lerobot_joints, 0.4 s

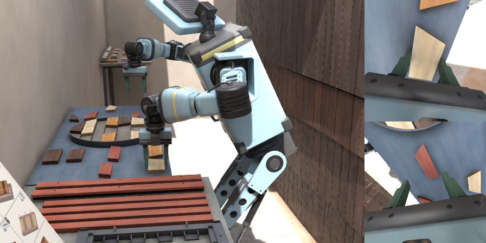R joints 118 68 -82 120 95 -98 -23, 421 -328 134, 0 0 -100, 97 -26 0, 70. L joints 113 86 -99 131 82 -81 134, 347 383 21, 0 0 -100, -100 4 0, 57. Torso joints 416. Base. Camera 378 1873 583, -8 -96 -27, -100 9 -2
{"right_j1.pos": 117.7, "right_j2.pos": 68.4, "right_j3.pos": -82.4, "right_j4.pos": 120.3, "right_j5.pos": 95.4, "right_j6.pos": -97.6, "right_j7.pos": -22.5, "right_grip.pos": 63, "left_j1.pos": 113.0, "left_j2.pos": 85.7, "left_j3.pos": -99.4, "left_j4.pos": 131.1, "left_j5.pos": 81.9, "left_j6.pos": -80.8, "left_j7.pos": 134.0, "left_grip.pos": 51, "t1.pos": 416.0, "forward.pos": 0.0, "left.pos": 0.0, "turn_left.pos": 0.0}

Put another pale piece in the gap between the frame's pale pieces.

{"right_j1.pos": 117.7, "right_j2.pos": 68.5, "right_j3.pos": -82.4, "right_j4.pos": 120.3, "right_j5.pos": 95.4, "right_j6.pos": -97.6, "right_j7.pos": -22.6, "right_grip.pos": 63, "left_j1.pos": 115.9, "left_j2.pos": 85.0, "left_j3.pos": -95.1, "left_j4.pos": 132.5, "left_j5.pos": 86.8, "left_j6.pos": -86.0, "left_j7.pos": 131.4, "left_grip.pos": 42, "t1.pos": 416.0, "forward.pos": 0.0, "left.pos": -0.1, "turn_left.pos": 0.0}
